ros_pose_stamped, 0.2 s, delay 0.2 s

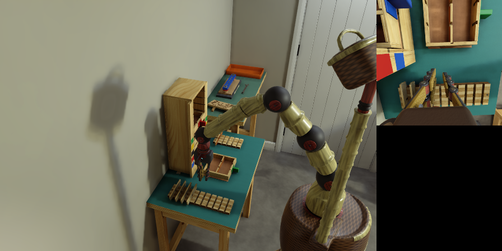R 610 179 71, -1 -1 -100, -96 -29 1, 19. Base. Camera -132 1192 1268, 53 -64 -56, -78 -62 -3
pose: {position: {x: 0.6104, y: 0.1791, z: 0.0710}, orientation: {x: 0.802, y: -0.597, z: -0.001, w: 0.005}}
gripper: {position: 0.0190}
base: {forward: 0.0000, left: 0.0000, turn_left: 0.000}

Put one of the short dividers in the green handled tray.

pose: {position: {x: 0.6062, y: 0.2720, z: 0.0711}, orientation: {x: 0.802, y: -0.597, z: -0.004, w: 0.001}}
base: {forward: -0.0002, left: 0.0002, turn_left: 0.000}
